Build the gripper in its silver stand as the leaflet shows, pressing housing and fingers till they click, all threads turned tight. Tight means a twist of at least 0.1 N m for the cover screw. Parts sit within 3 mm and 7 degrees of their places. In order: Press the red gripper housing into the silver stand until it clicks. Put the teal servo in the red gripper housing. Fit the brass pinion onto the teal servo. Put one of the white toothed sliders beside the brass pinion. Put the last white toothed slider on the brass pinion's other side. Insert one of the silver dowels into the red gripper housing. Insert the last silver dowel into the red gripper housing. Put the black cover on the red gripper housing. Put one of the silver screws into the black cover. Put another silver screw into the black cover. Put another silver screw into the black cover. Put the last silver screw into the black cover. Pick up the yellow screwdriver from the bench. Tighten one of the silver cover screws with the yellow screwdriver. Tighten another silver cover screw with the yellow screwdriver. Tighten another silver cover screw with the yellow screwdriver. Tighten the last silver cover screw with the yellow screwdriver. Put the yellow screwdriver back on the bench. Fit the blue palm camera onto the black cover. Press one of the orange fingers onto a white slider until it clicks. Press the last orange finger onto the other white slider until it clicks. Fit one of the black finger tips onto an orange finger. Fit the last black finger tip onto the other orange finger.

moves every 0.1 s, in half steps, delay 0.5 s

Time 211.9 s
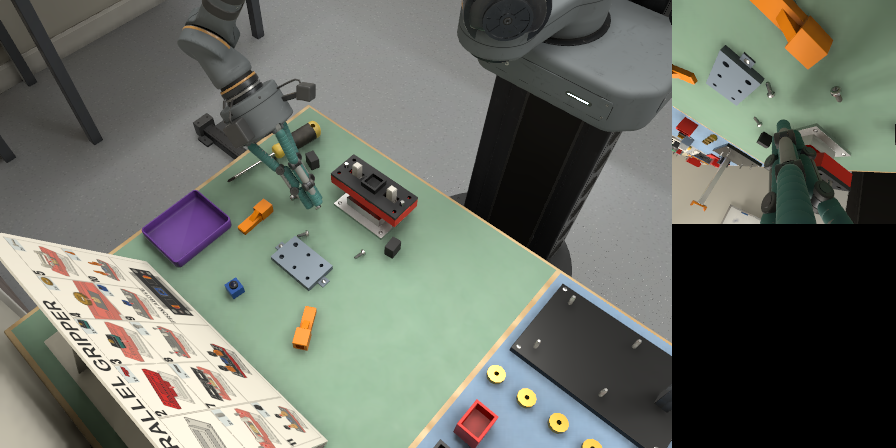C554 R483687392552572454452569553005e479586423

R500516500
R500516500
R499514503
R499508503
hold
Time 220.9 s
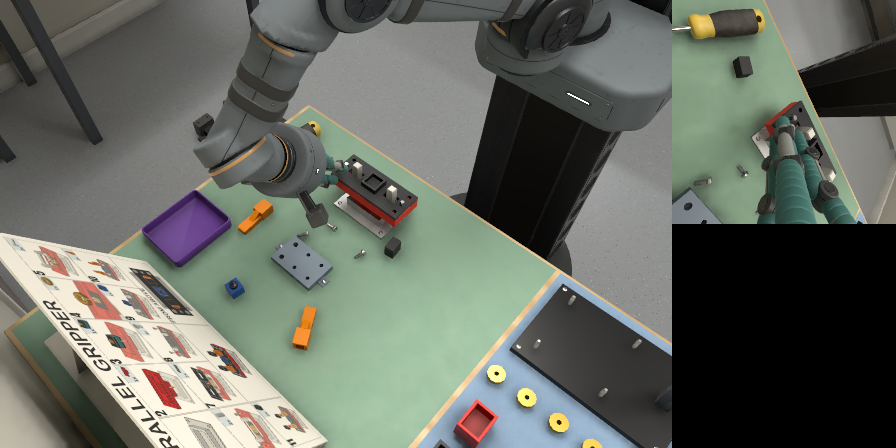C554 R491678401535576555528436571013e499577378

R500500500
R500494500500500500500
R499492498501500497500
R499494498503500497500
R499502498
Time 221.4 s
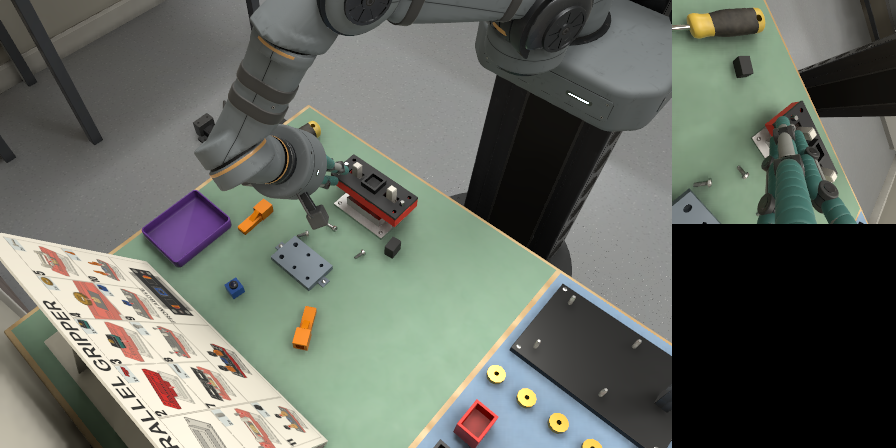C554 R491679401535576555528436571013e499578378

R500506500
R500506500
R500504500
R500504500
R500504500
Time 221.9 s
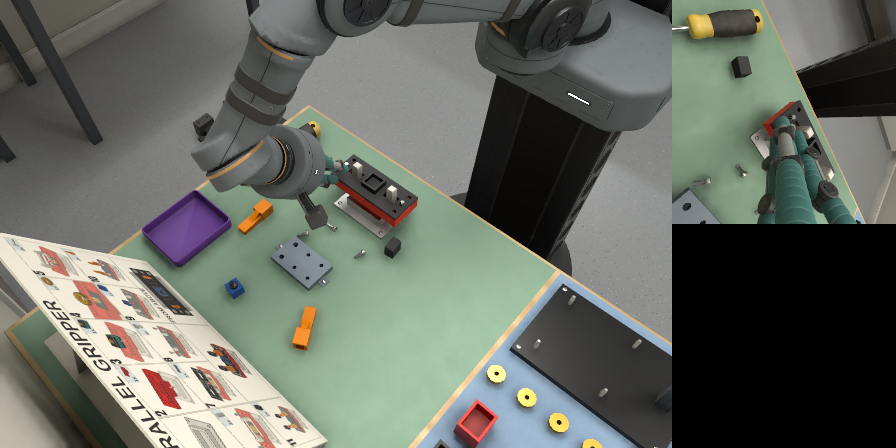C554 R491678400536575556527434570013e498578377

R500504500
hold
hold
hold
R500498500
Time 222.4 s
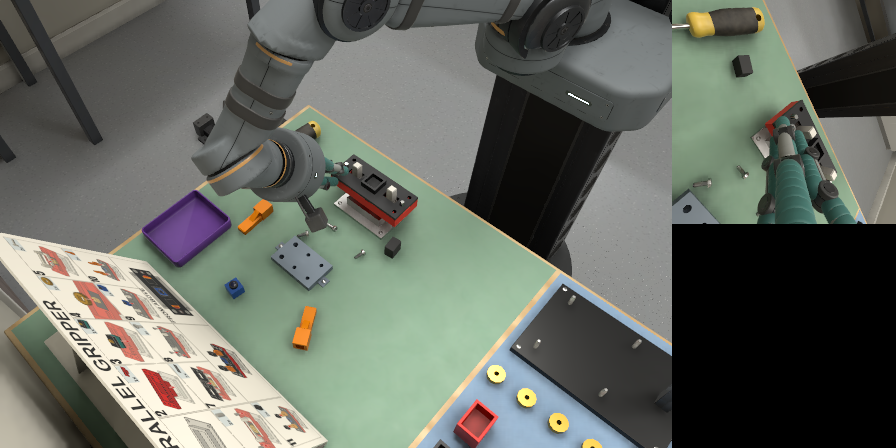C554 R491679400536575556527434570013e498579377

R500494500
R499494503501500497500
R501496506502500495500
R500502504
R500506500
R500506500
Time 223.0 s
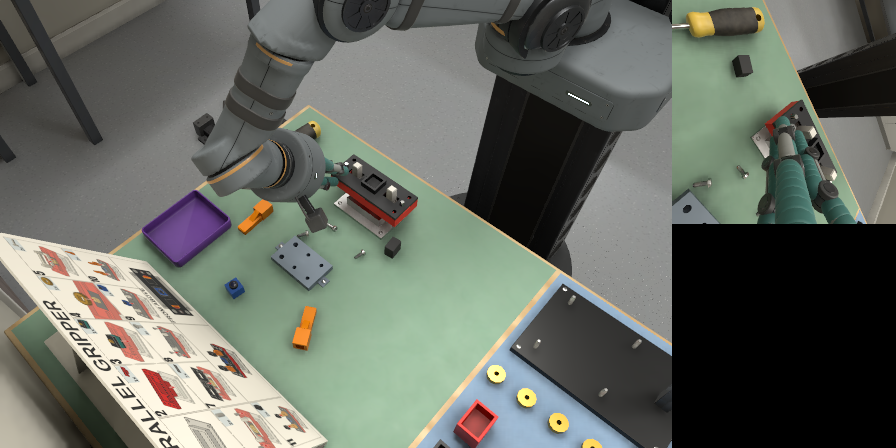C554 R491679400536575556527434570013e498579377

R500504500
R500504500
R500504500
hold
hold
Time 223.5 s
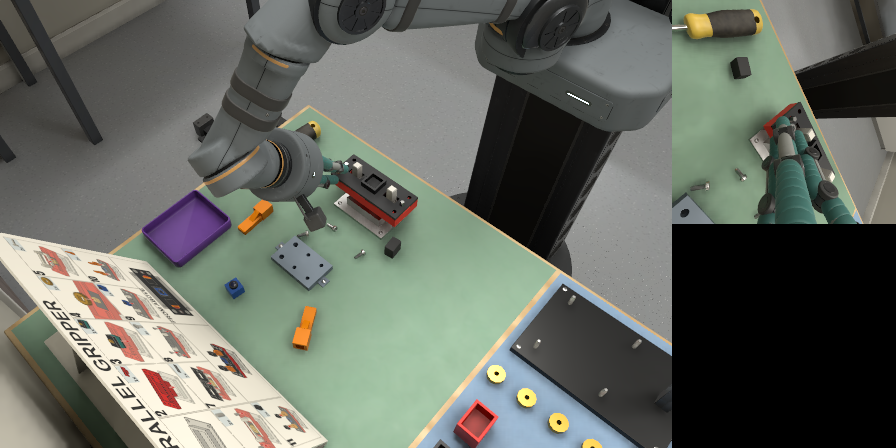C554 R491679401538573557526433570013e497580377

hold
R500502500
R500506500
R500506500
R500506500
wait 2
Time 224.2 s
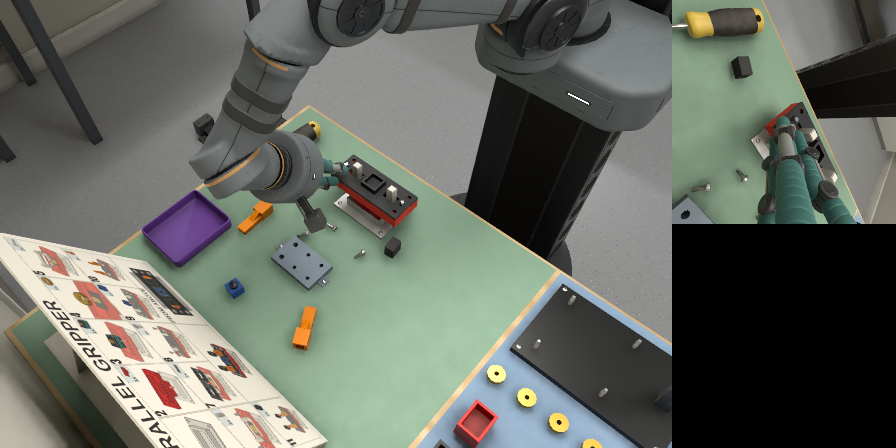C554 R491680401538573557526433570013e497581377

hold
hold
R500500500500500500506
hold
hold
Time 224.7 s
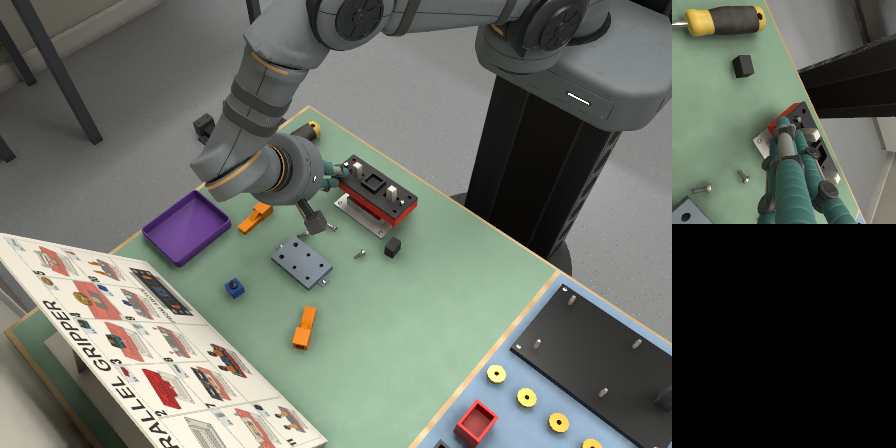C554 R491681401538573557526433569013e496582377

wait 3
R500486500
R501474497497496499500
R505474487490482491500
R511482476484464483500
R509490475482446477500
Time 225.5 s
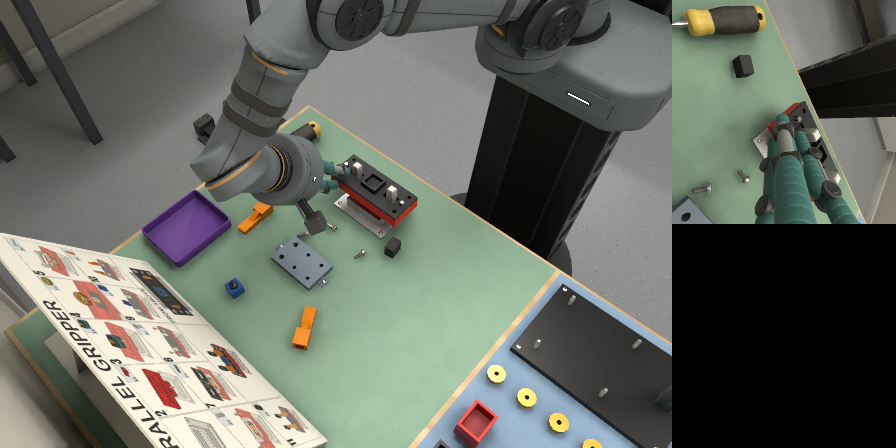C554 R491681401538573557526433569019e496582377

R507496480478436473500
R505500487477434471500
R502502490479432470500
R502502488482430468500
R503500488485430469500
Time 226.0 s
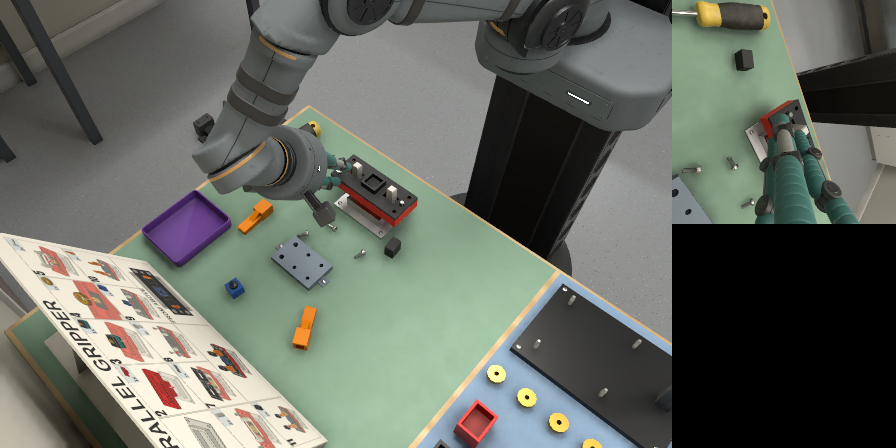C554 R492676399535575556512437576019e500577376

R503500488487430469500
R504502490489430470500
R502502488491430469500
R503502488493430468500
R503502488497430468500
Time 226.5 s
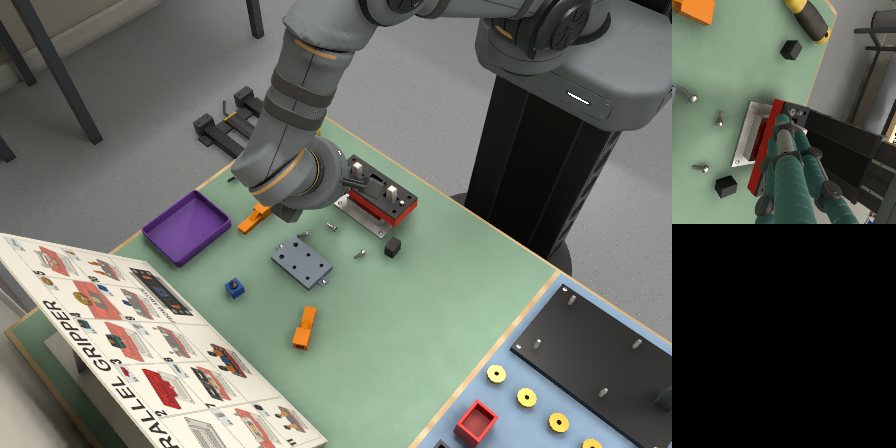C554 R493676395520578559448457574019e507571371

R502502488500430470500
R503502488502430469500
R504502490504430468500
R504502490506430469500
R503502488507430471500
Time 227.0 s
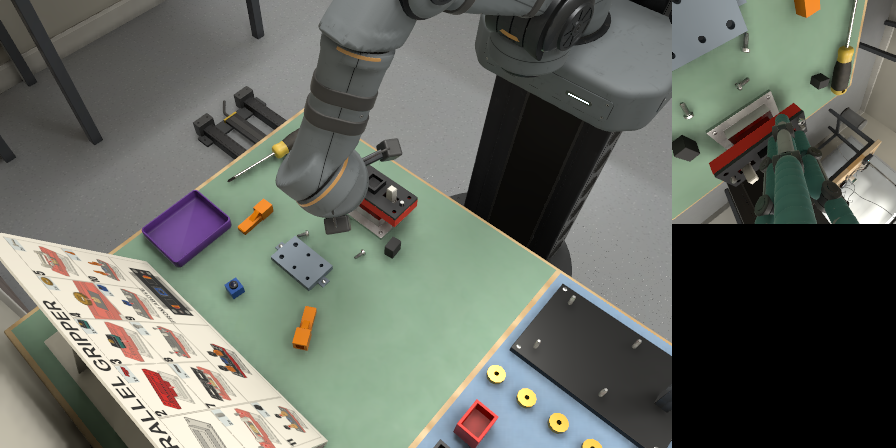C554 R494676391504580559404486525019e514566368

R503502488509430470500
R502502488513430470500
R502502490516430471500
R503504488518430471500
R504504490521432472500
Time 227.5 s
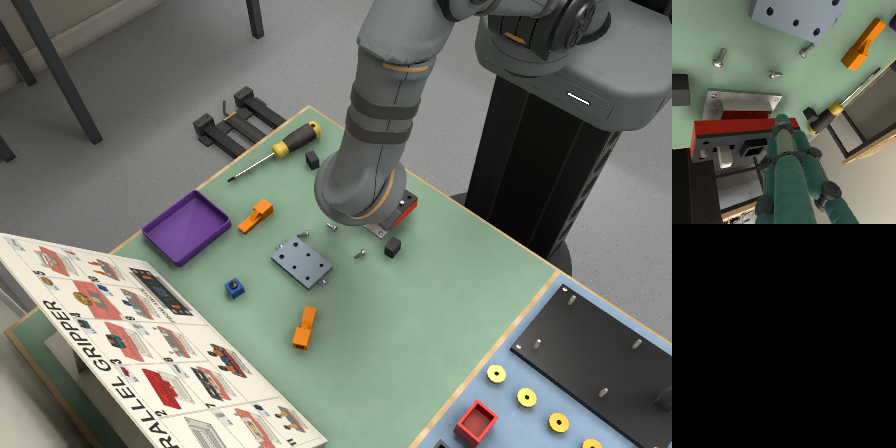C554 R495677388488580559409515461019e520565363

R504504490523432473500
R502504488526432474500
R503504488528432473500
R503504488530434474500
R505508485531438476503
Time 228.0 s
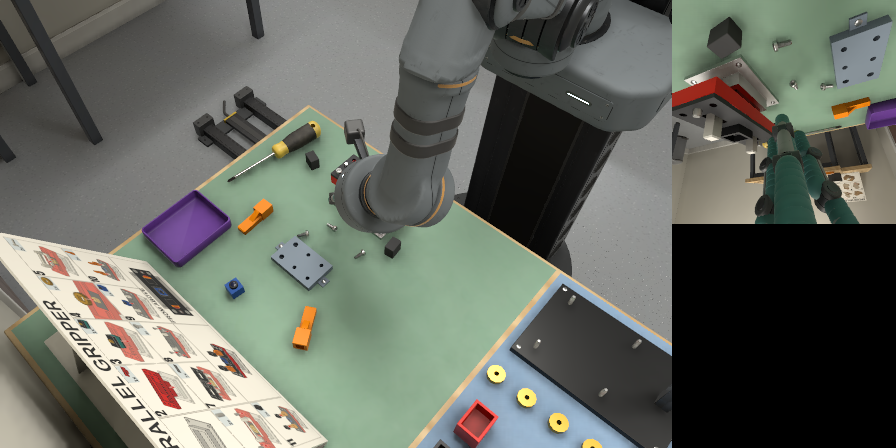C554 R496678385472578556459542419019e527564359

R506520482528448479500
R508532479522460484500
R505536485511476491500
R501530493
R500518500
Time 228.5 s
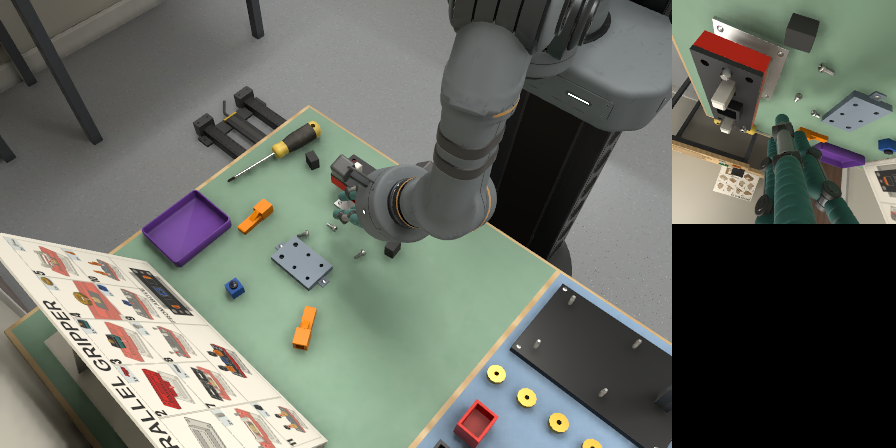C554 R497679382457574552524565428019e534567353

hold
hold
hold
R484506518500496500500
R467514534500490500500
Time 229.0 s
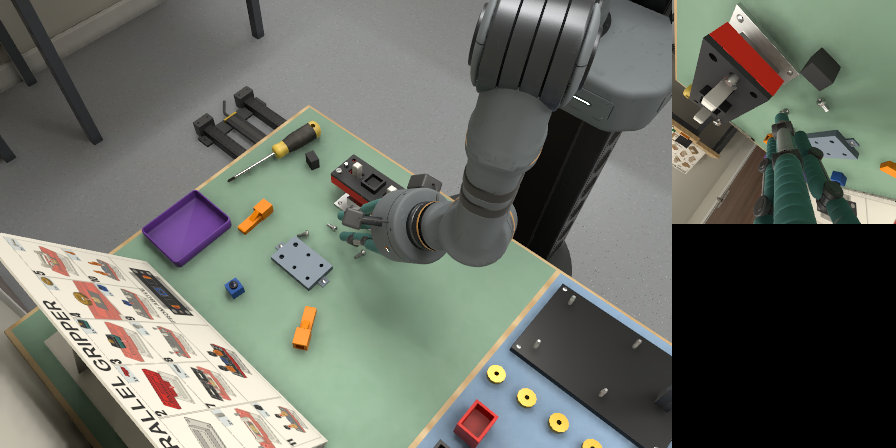C554 R498686378449571549551571451022e537575346

R460526539500488500500
R468532531500490500500
R485528515
R497520503
R500510500
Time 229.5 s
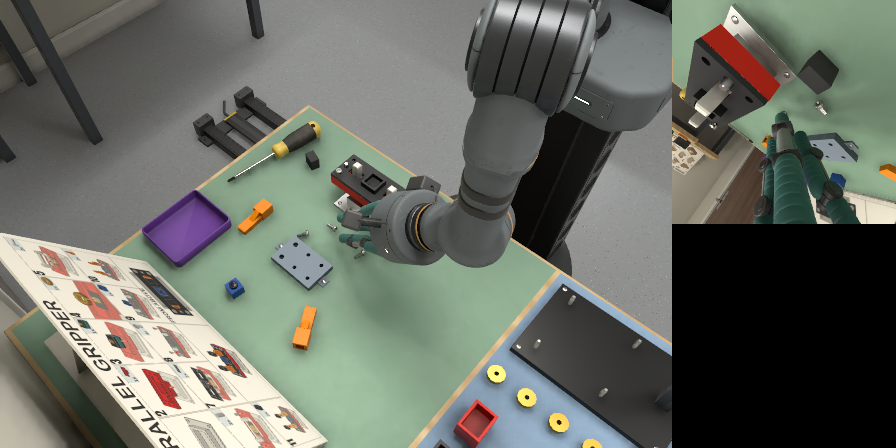C554 R497687379449571549551571451022e536576346

R500506500
R500506500500500500488
hold
hold
hold
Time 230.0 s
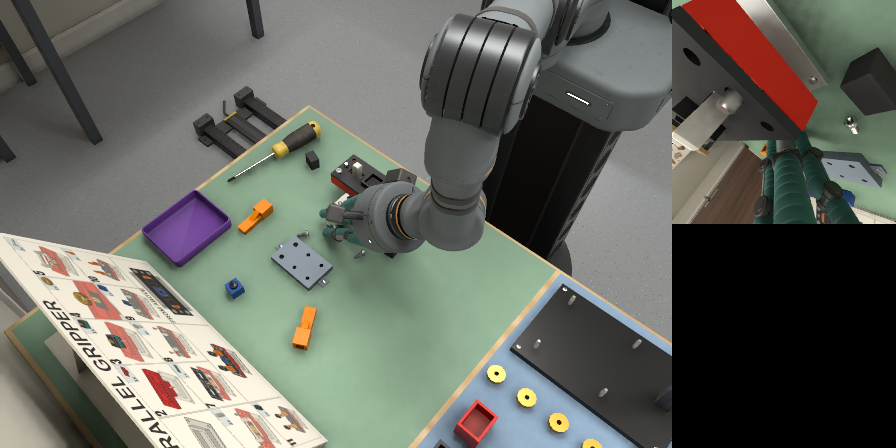C554 R490694385446571545554571455022e528583346

hold
hold
hold
R499502503499500498507
hold
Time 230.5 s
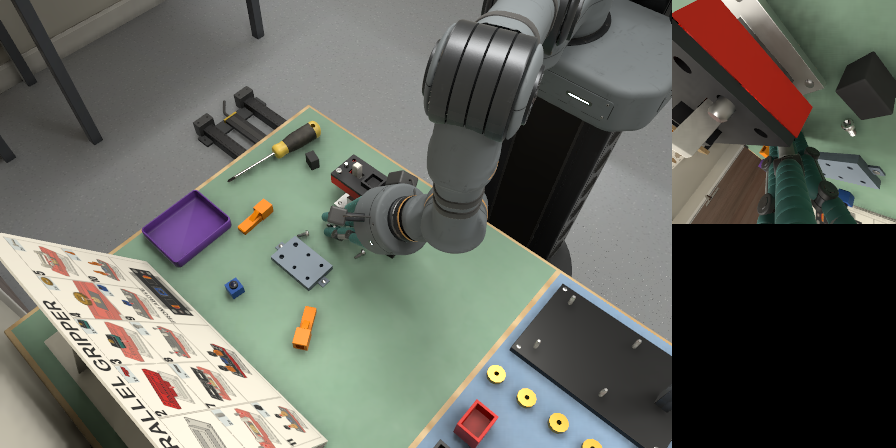C554 R491695385445570545554571455013e528584346

hold
hold
hold
R498488501
R500472500500502500500
R506454499493512505500
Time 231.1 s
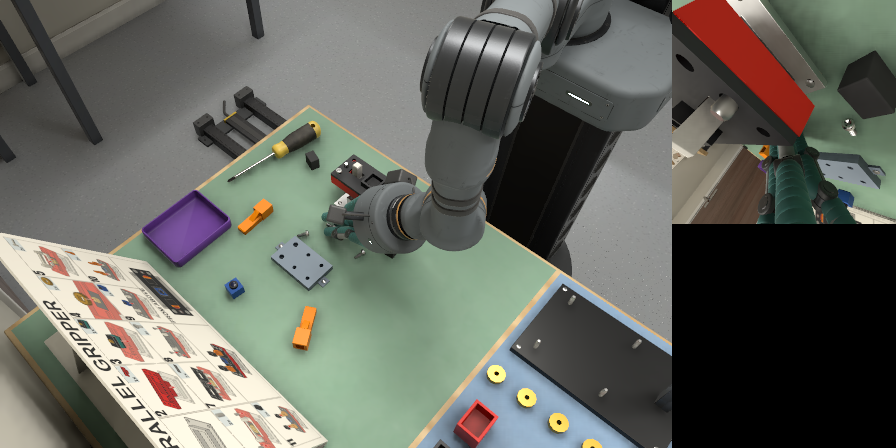C554 R490695385445571545555570455012e528584346

R514446496486524508500
R516456496476542515500
R512476497467558520500
R508488499464564524500
R510492498464566524500
R510492498466568523500
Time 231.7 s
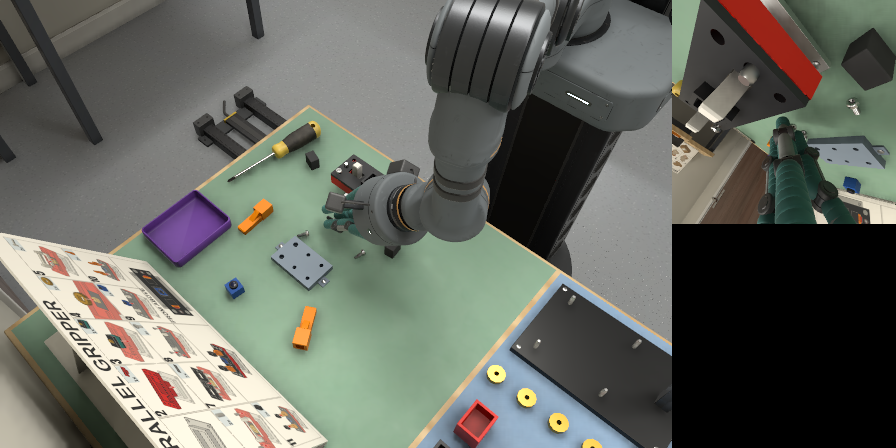C554 R491688385447572545550570449012e529578349

R510492498471568523500
R510494498472568525500
R510494498473568524500
R512492497475568524500
R512492497478570525500
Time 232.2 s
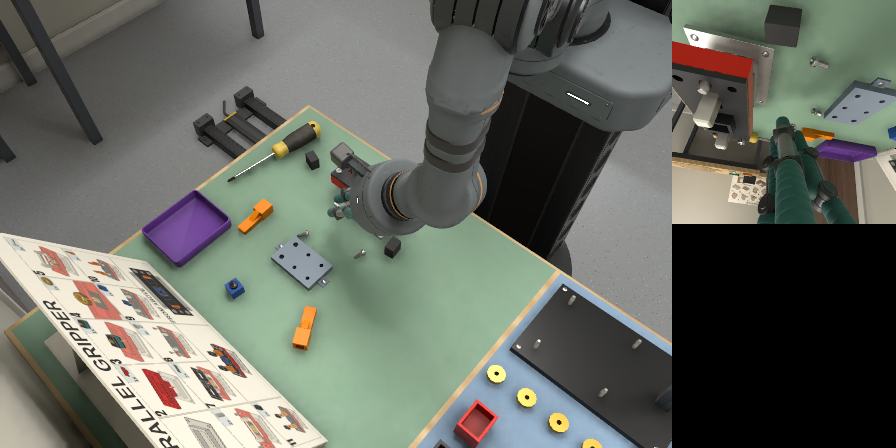C554 R494682384458577548500553415013e529567355

R509494496480572526500e498492512
R510494498482572525500
R513492499485572526500
R513492499487570525500
R510494498489572524500
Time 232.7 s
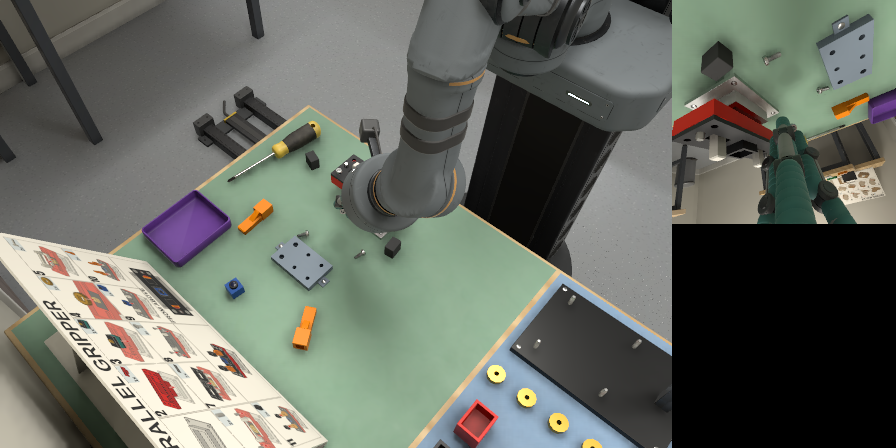C554 R497680384472582550437524426013e527563360

R512494497491572525500
R512494497494572527500
R512494497496572526500
R512494497498574525500
R512494497500574526500
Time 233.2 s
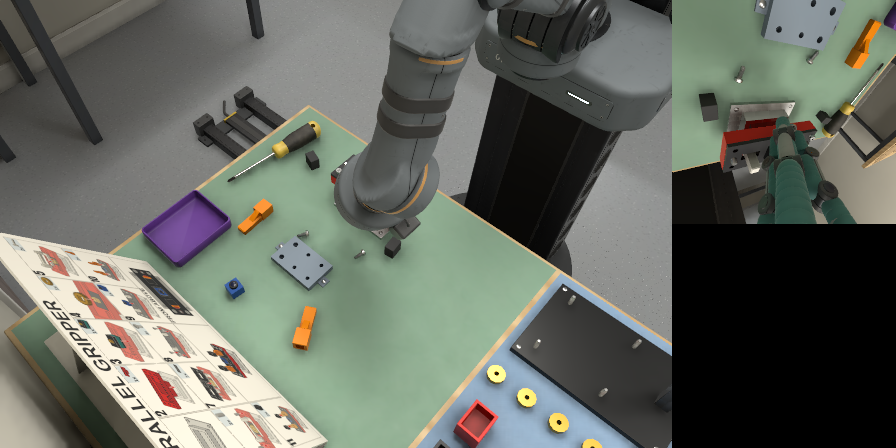C554 R500678383487585552402496481013e526561363

R512494497502574525500
R512494497505572526500
R512494497506572525500
R514494496508574525500
R514494496510572524500
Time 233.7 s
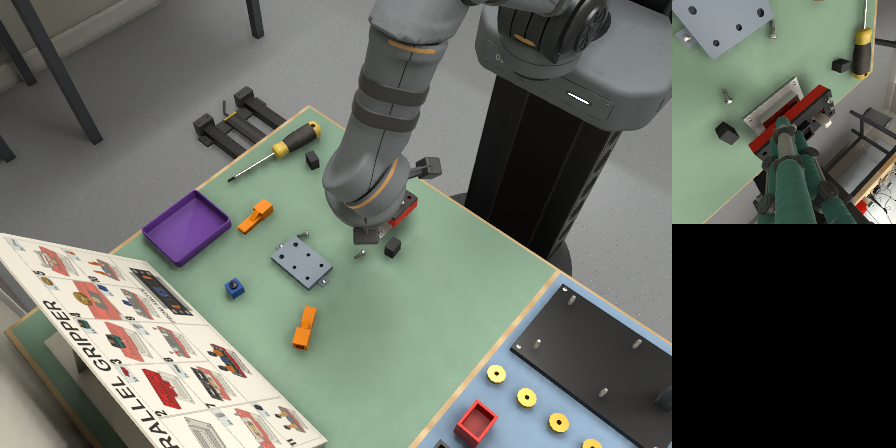C554 R504676383502586552416473547013e523562365

R514494496515572524500
R516494496516572523500
R518496497516568523500
R524504494514552518500
R525514494509532511500
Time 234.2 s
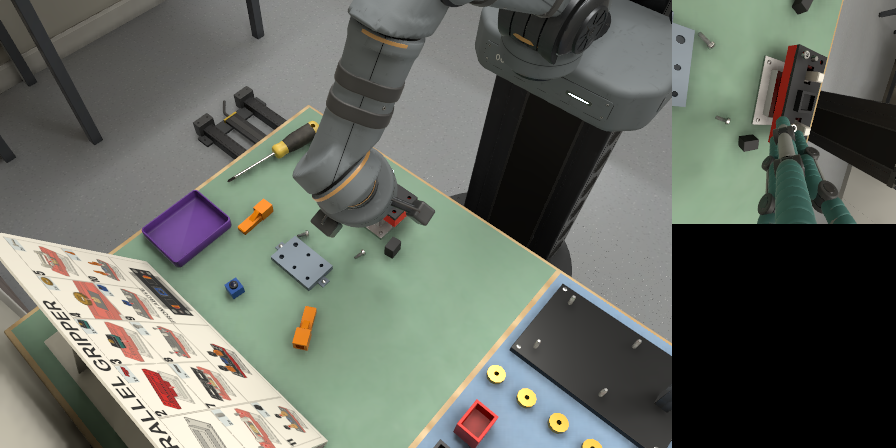C554 R507674382516585550473455585013e520563367

R517520495504514505500
R506518499
hold
R498502501
R500500500
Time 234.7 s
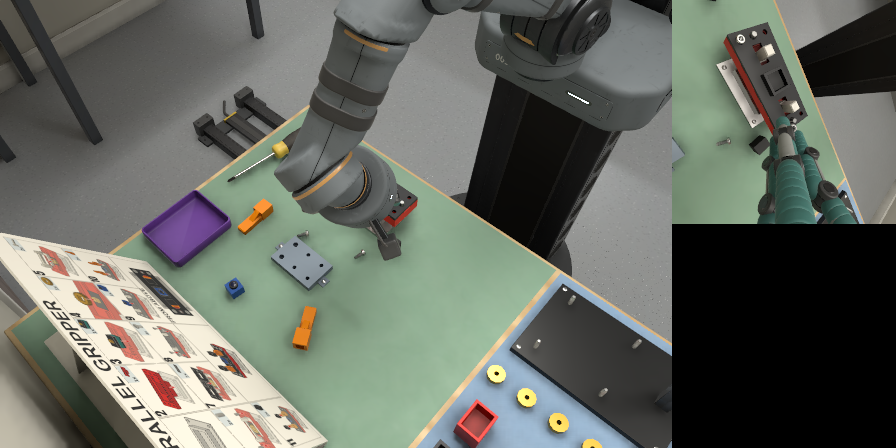C554 R512674381528583549532444577013e518565367

hold
hold
R501502502
R501504502
R501506502
R498506501
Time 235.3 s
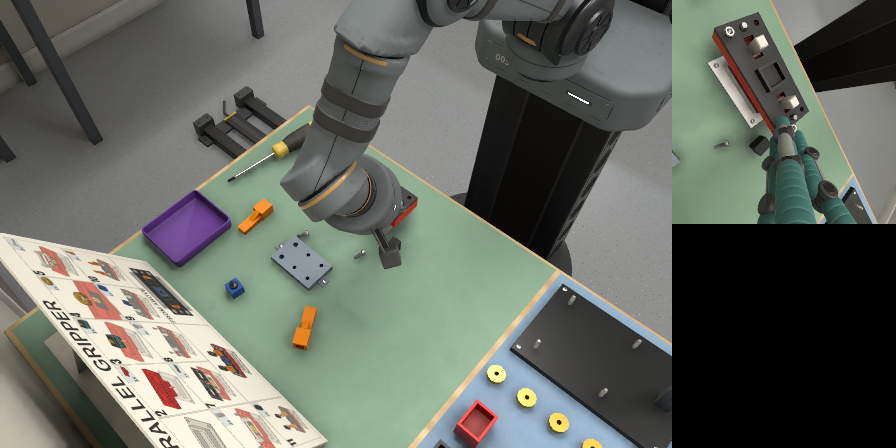C554 R514677380529583548535444575013e517567366

R500506500
R500506500
R500506500
hold
hold
R500500500
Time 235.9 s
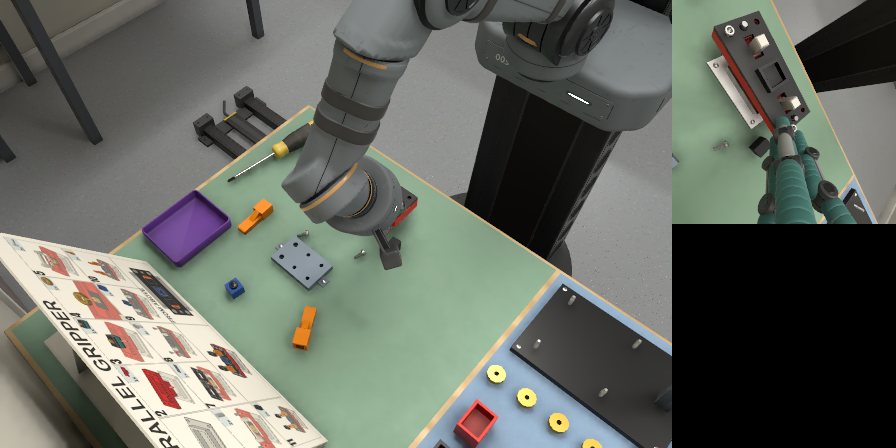C554 R514678381529583549535444575013e517568366

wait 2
R500502500
R500504500
R500506500
R500506500
R500504500
R500502500
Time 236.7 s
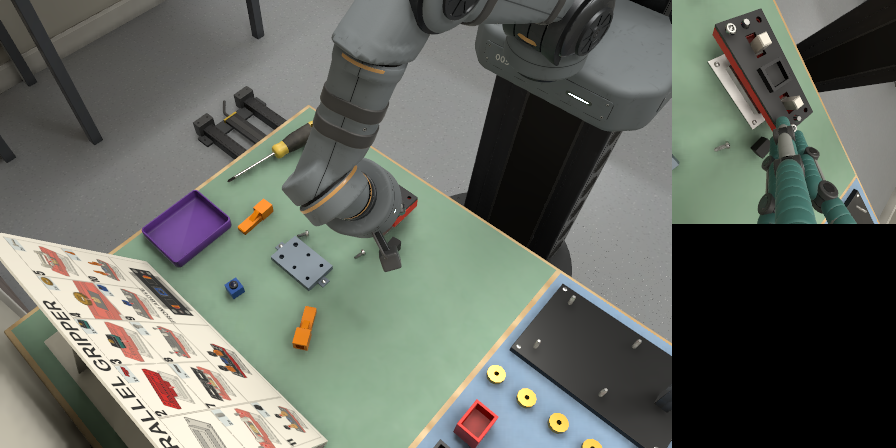C554 R514679381529583548535444575013e517569365

hold
hold
R500500500500500500510
R500500500500500500506
hold
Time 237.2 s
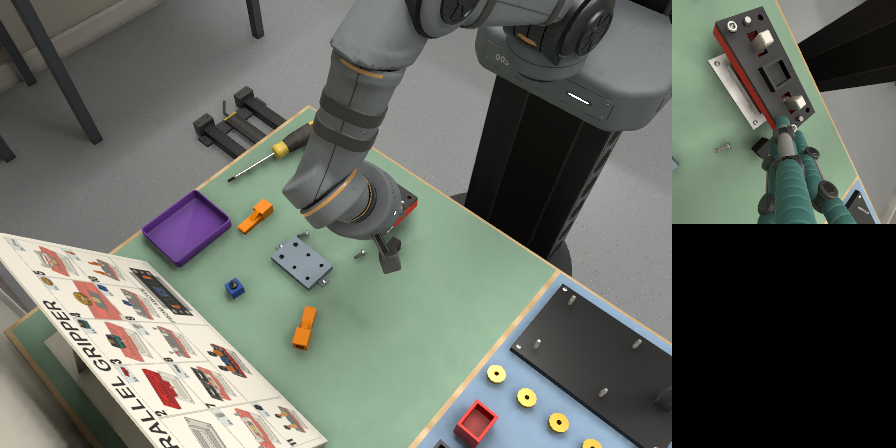C554 R514680381529583549535444575013e516570365

hold
hold
hold
R500476500
R500452500
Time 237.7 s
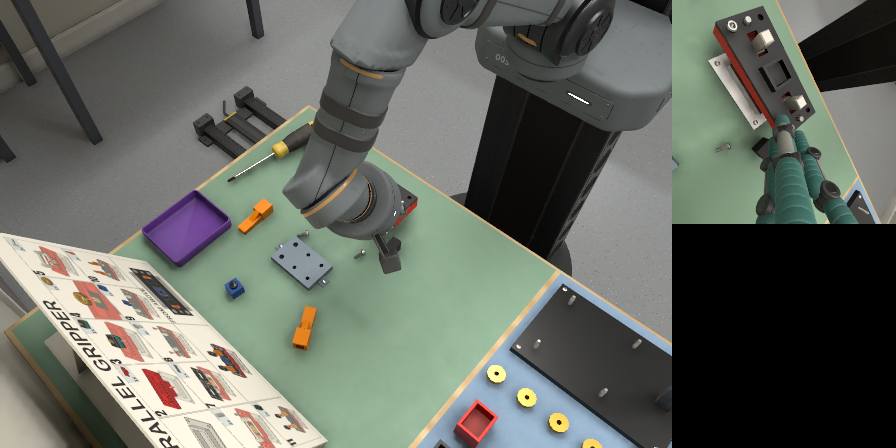C554 R514680381529583548535444575019e516570365

R500440500
R500444500
R500466500
hold
hold
hold
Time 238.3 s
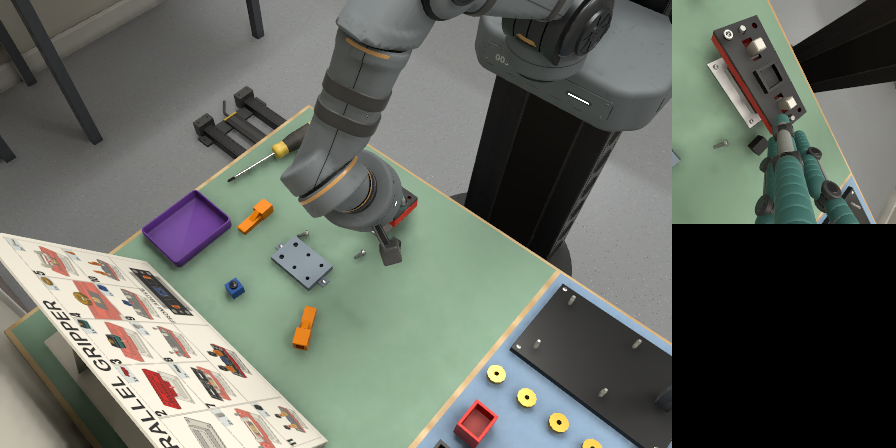C554 R514674381529583548535444575019e518566367

B500501500
B500508500
B500520500
B500534500
R505500496500500500500 B500547501
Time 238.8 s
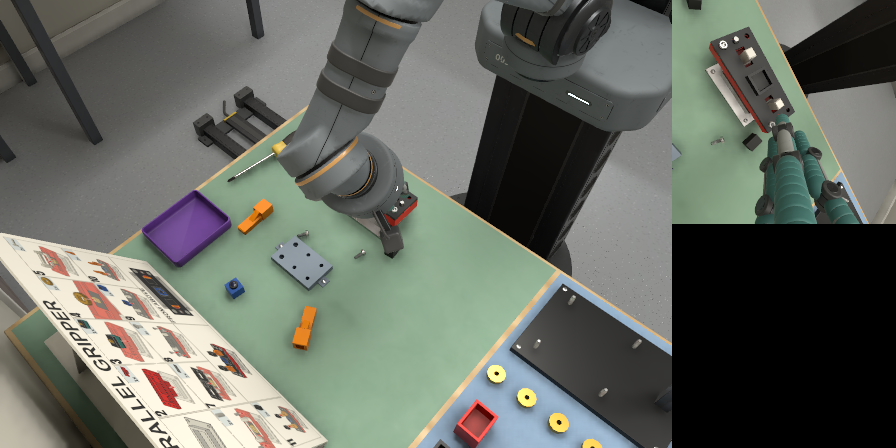C554 R514668381529583548535444575019e520561369

B500556501
B500561500
B500561500
B500559501
B500553501
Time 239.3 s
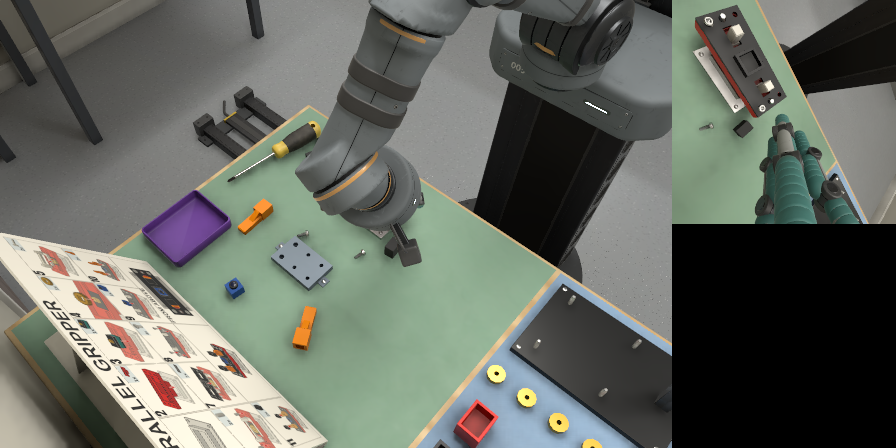C554 R521668374529583548535444575019e526561364

B500544500
B500532500
B500518500
hold
hold
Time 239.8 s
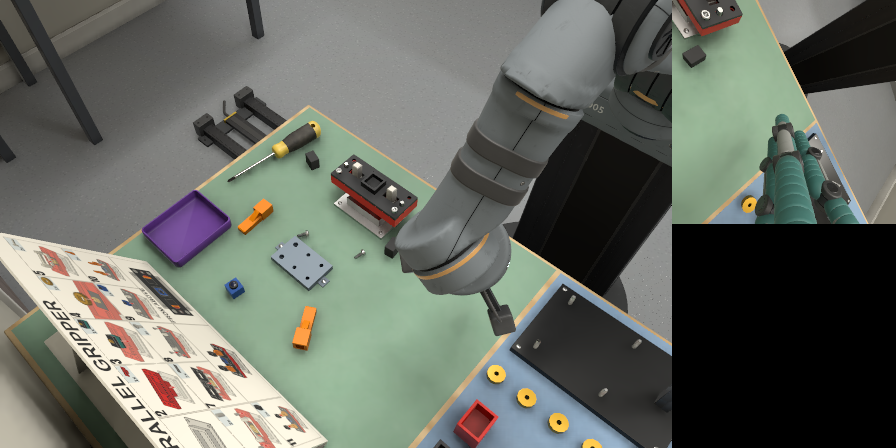C554 R545668352529583548535444575019e549561343

hold
hold
hold
hold
hold
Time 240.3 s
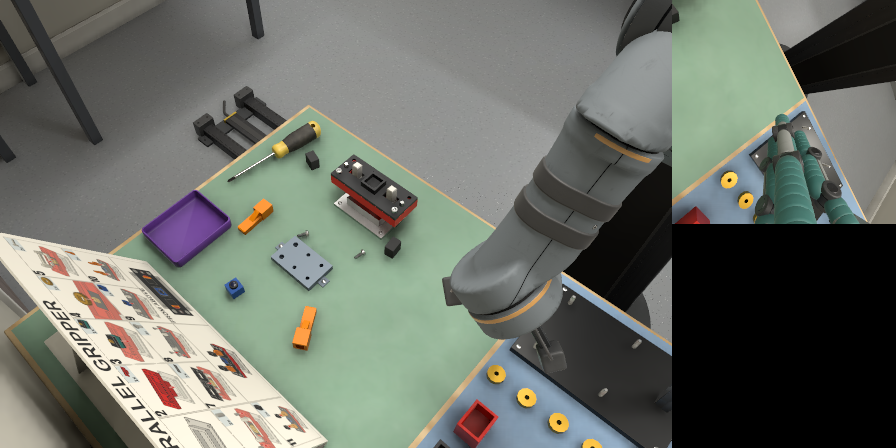C554 R554668344529583548535444575019e561561332

R490494507
R475490517499500503500
R447500538495504513500
R423514554491510525500
R414522558489516540500
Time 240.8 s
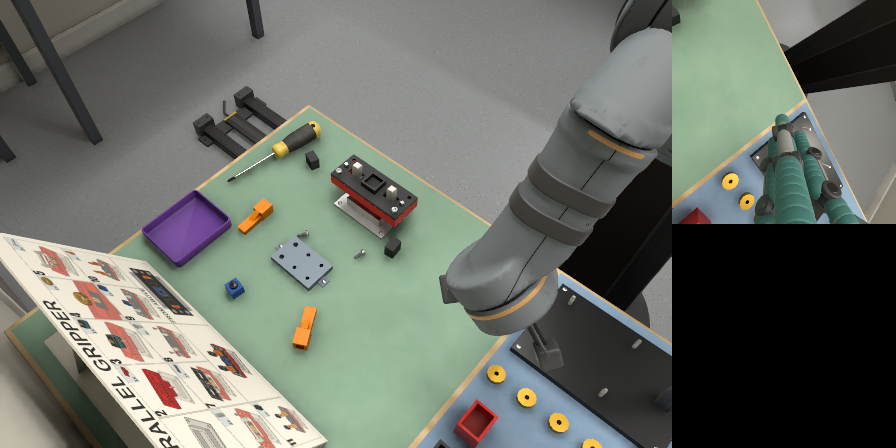C554 R554668344529583548535444575019e560561333

R414522554484518550500
R417520550479520552500
R419520550474522552500
R418520548472522551500
R422518546471522549500
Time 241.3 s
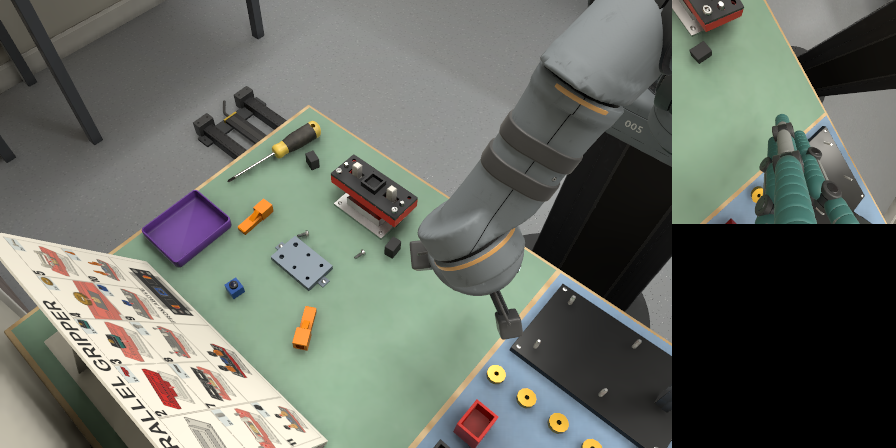C554 R541669353520588543545453576019e557559340

R433514537472520542500
R442512531474516535500
R444512532474514531500
R439514537470516532500
R433514542465518536503
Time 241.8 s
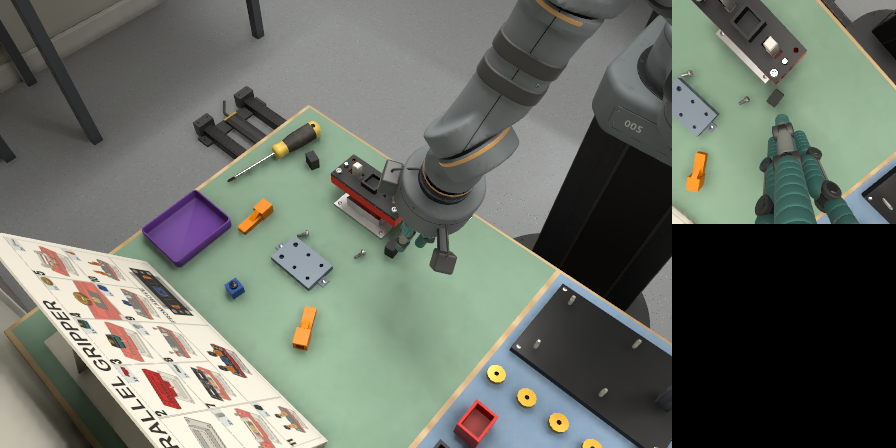C554 R519675367484596521572496569019e558553356

R427514548461518536500
R422514553457518538500e507578584
R413518556459516532500e482582581
R414520558467512525500e461576571
R430522549479506518500
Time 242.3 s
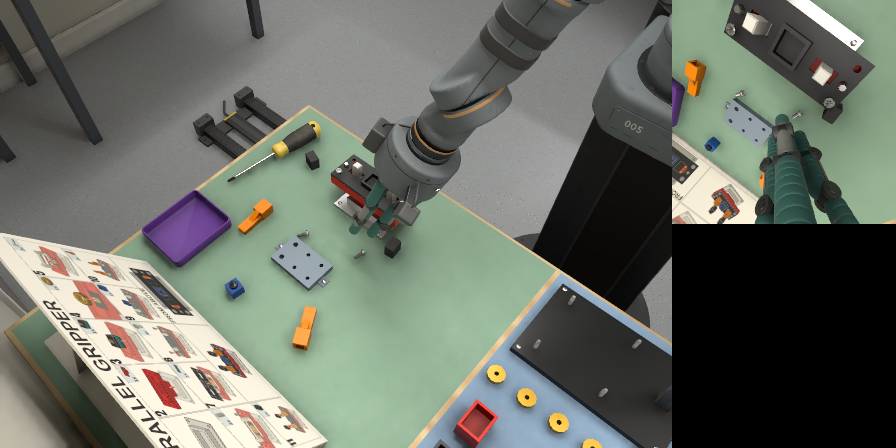C554 R502680376457590500577536552019e564561370

R454522530491502508500
R479514513
R493504503
hold
hold
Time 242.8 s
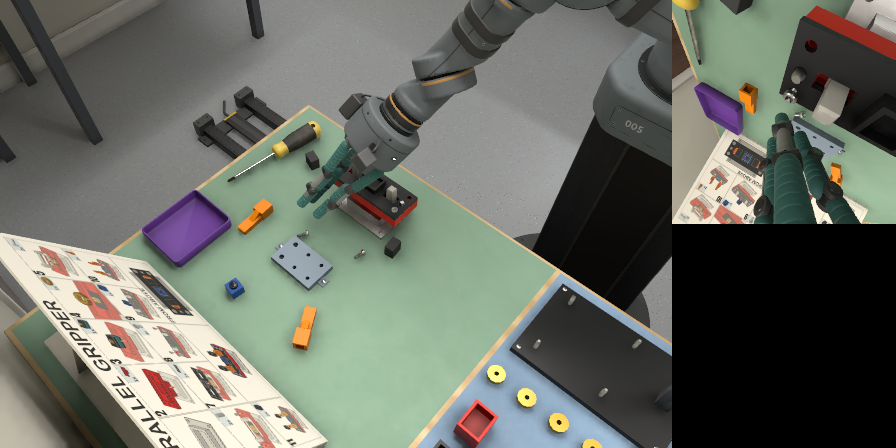C554 R481684390435573480569568524022e561580390

R504508479502506495500
R509516455503512488500
R510526448503512488500
R509534459502510490500
R506532478501506493500
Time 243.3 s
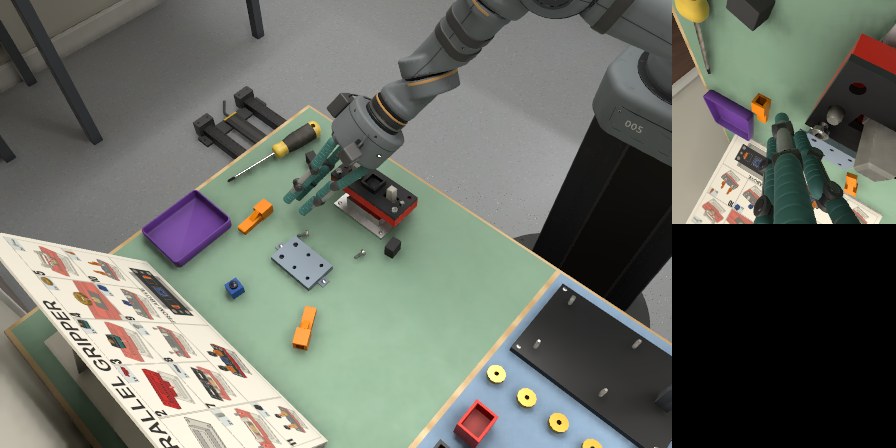C554 R477687392433571478568570522022e557586394

R503522492
hold
hold
R500504500
R500504500500500500488
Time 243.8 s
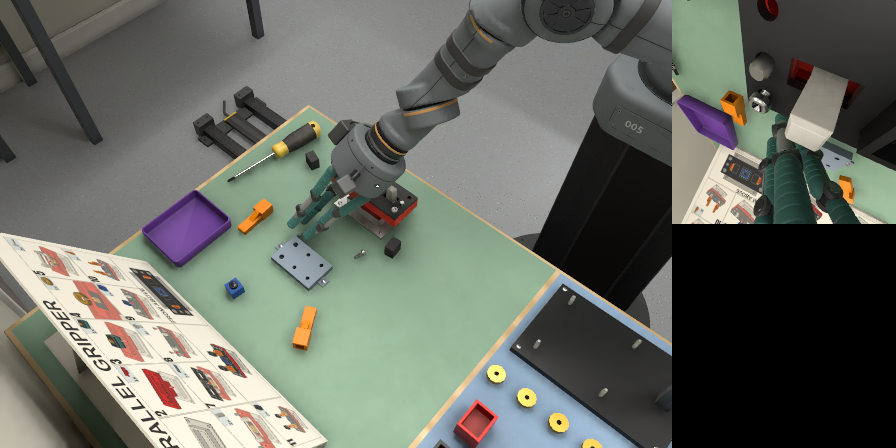C554 R479693383438577485575564517022e557587385

hold
hold
hold
hold
hold
hold
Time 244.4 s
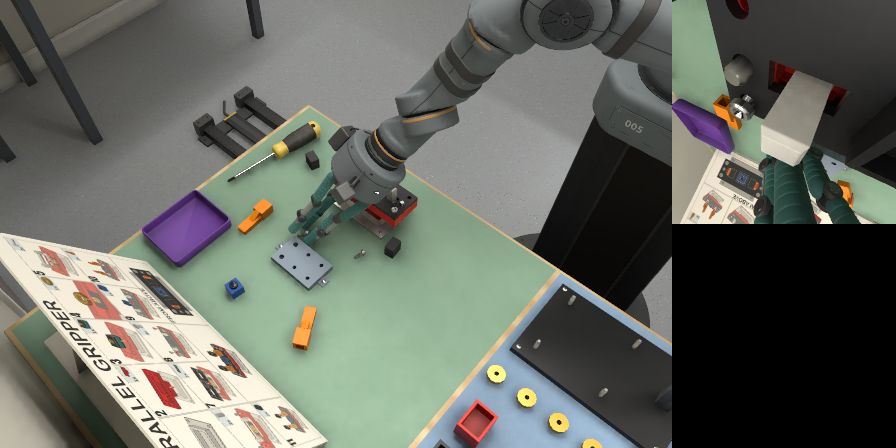C554 R479694383438577486575564517022e557589384

R500502500500500500507
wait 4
R500490500
R500474500
R497448499
R500426500
R510410502502494499500e521416498
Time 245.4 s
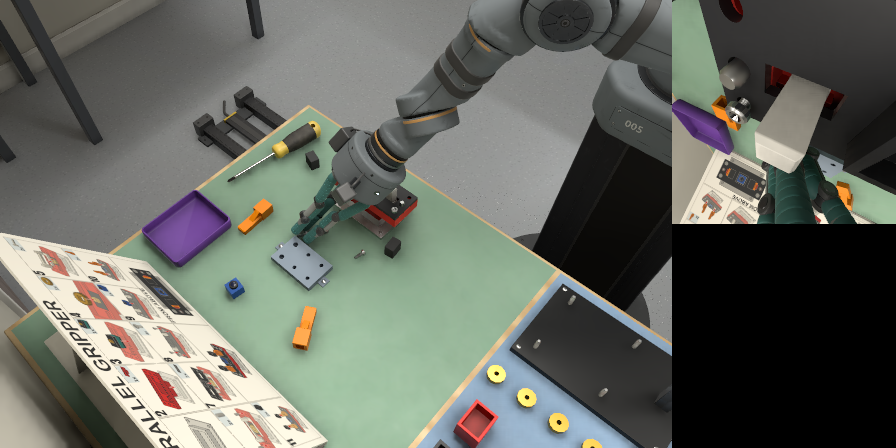C554 R480695383438577486575564517013e557589384

R519404505506486499500
R527424506520466502500
R530454505535444505500
R528478505538432508500
R527486506539430510500
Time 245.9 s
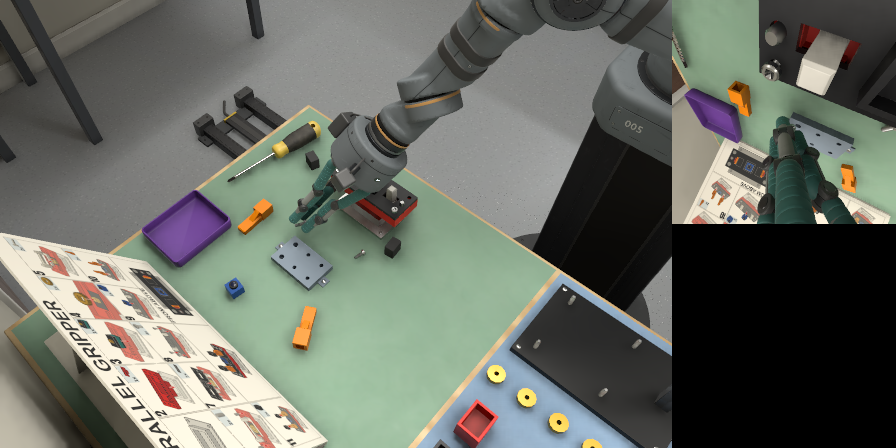C554 R480685383438577486575564517013e558580384

R525492507540430511500e518498516
R526494504540430511500e517504515
R526496504538430512500
R525498507537432515500
R527500506535432516500
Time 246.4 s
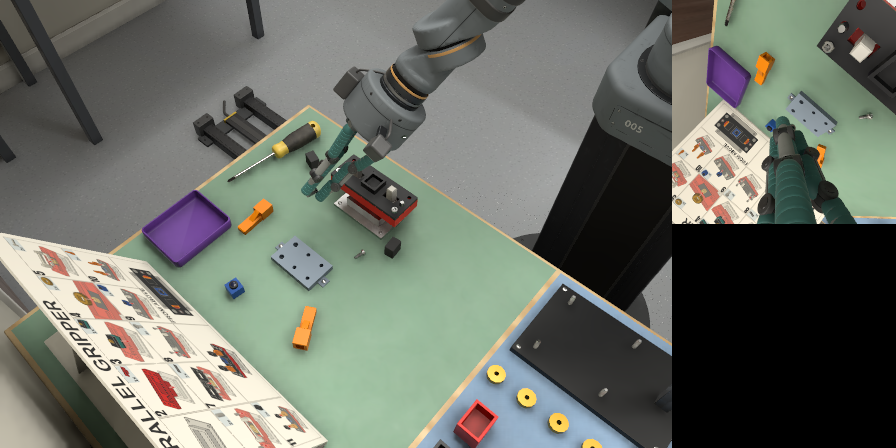C554 R486668384441578481559558556013e564564385

R527500506534430518500e503496518
R527500506534430518500e493492518
R524502505532432519500e493494518
R526504504531432522500e493492518
R527502506532432523500e494494518
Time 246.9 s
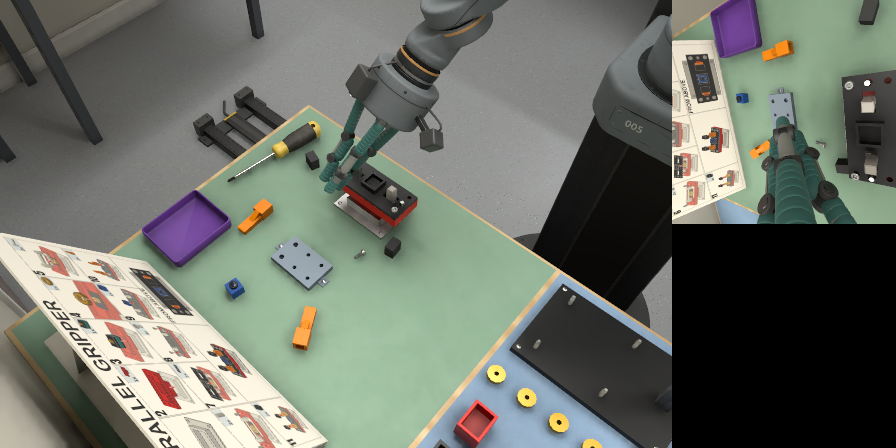C554 R493666386446580472503534594013e569564390

R527502506530430524500e497496519
R527502506530430524500e492500521
R527502506528430525500e495502519
R524502505527430528500e495504519
R525502507526432530500e499500518
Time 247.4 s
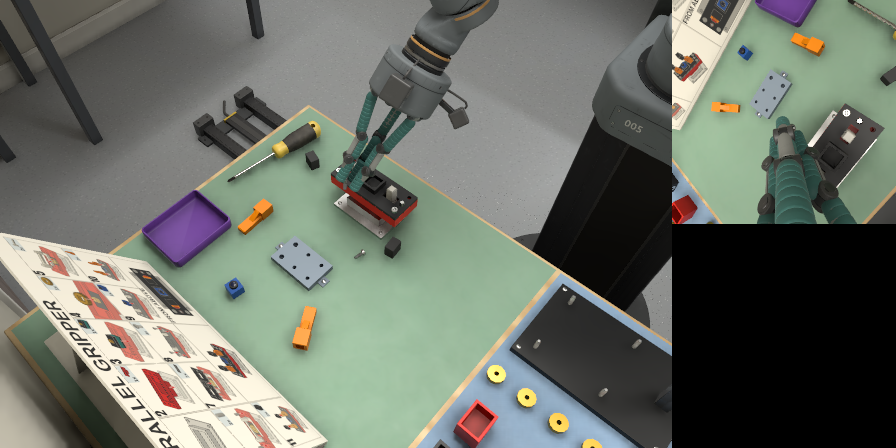C554 R500667387452580464440500580013e568563394

R527502506526432530500e497504519
R527502506524432531500e495500519
R527504506522432532500e495502519
R527504506523432534500e497504519
R529506507521432534500e496506521
